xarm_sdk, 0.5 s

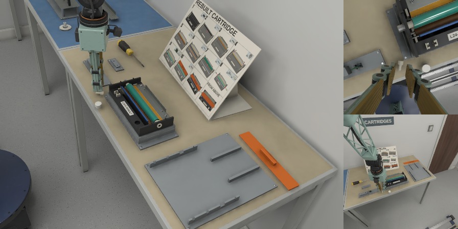R 536 -244 53, 0 0 -100, -48 -88 0, 27. Base. Camera 197 -1220 818, 43 62 -66, 86 -50 8
arm.set_servo_cartesian([535.9, -243.6, 52.5, -179.8, 0.0, -28.5])
arm.set_gripper_position(132)
base.move(0.0, 0.0, 0.0)

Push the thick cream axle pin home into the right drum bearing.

arm.set_servo_cartesian([537.3, -242.8, 20.2, -179.8, -0.1, -28.6])
arm.set_gripper_position(118)
base.move(0.0, -0.1, 0.0)
